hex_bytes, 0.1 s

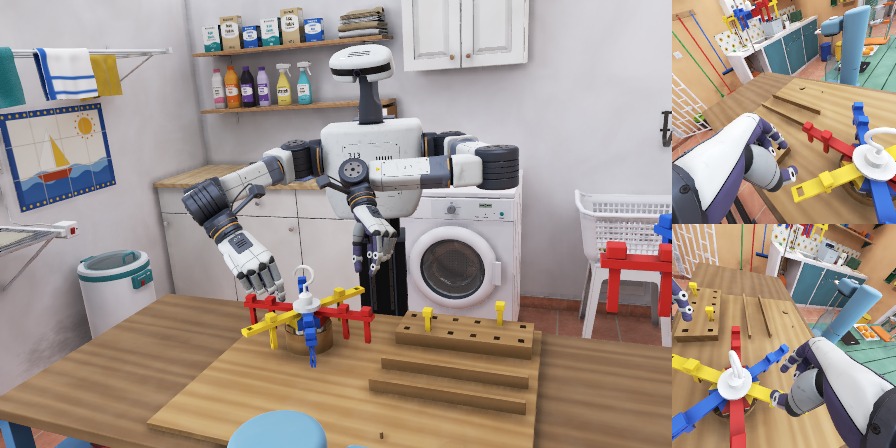R -151 413 976, 29 95 15, 54 -3 -84, 18, tips 15 24 124, 15 70 126, 7 43 73, -10 41 63, -22 40 58. L 32 414 1076, -23 93 -28, -61 8 79, 17, tips 15 -25 124, 15 -69 125, 7 -43 73, -10 -42 64, -22 -39 58. Base. Camera 570, -2 28 96, 100 8 0

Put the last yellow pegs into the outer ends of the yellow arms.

9568817887B47A28F4D188008008008008008008008008008007FE8108008008006F77007A1800800800D3B800800800800800800800800800800800800800800800800800800
